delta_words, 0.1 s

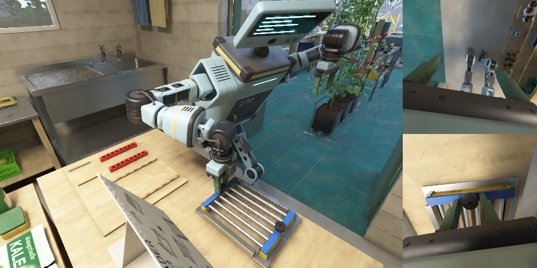R 58 531 537, 1 100 1, 61 -1 79, 38. L 540 322 926, 0 100 0, -81 0 -59, 110. Base. Camera 597, -1 51 86, 100 2 0

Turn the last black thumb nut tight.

R right 0 cw 18 close 14 L right 0 B500500500
